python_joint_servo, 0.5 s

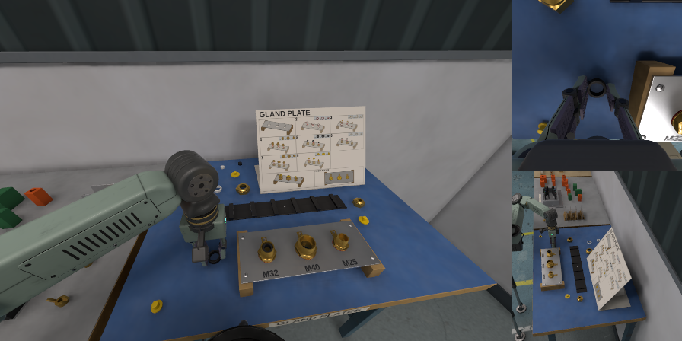R joints -89 102 62 141 60 97 123, 483 64 905, 0 0 -100, 0 -100 0, 31. Torso joints 578. Base. Camera 243 -11 1323, 81 -11 -58, -13 -99 0
arm.servo_j([-1.550, 1.788, 1.083, 2.462, 1.052, 1.688, 2.147])
arm.gripper.move(0.031)
torso.move(0.578)
base.move(0.000, 0.000, 0.000)

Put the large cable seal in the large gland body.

arm.servo_j([-1.541, 1.814, 1.032, 2.434, 1.005, 1.716, 2.145])
arm.gripper.move(0.021)
